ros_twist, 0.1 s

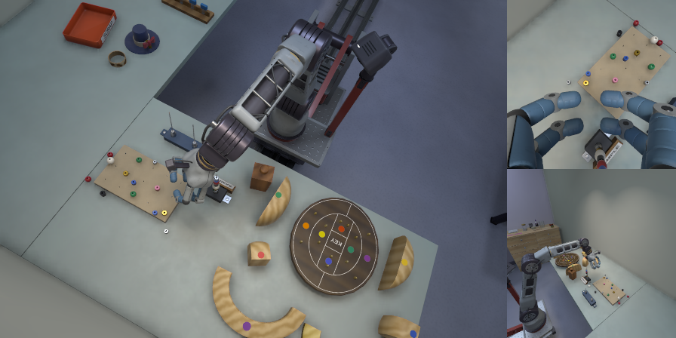R 887 -133 961, 32 -35 -88, -72 -69 1, 21, tips 18 -19 130, 18 18 130, -18 18 130, -18 -18 130. Base. Camera 1119 85 1781, -41 -8 -91, -45 89 12

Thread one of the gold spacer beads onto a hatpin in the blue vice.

twist: {linear: {x: 0.100, y: -0.085, z: -0.158}, angular: {x: -0.05, y: -0.07, z: -0.53}}
gripper: {position: 0.021}
thumb: {thumb_x: 0.000, thumb_y: 0.000, thumb_z: 0.000}
index: {index_x: 0.000, index_y: 0.000, index_z: 0.000}
middle: {middle_x: 0.000, middle_y: 0.000, middle_z: 0.000}
ring: {ring_x: 0.000, ring_y: 0.000, ring_z: 0.000}
cmd_vel: {linear: {x: 0.000, y: 0.000}, angular: {z: 0.00}}
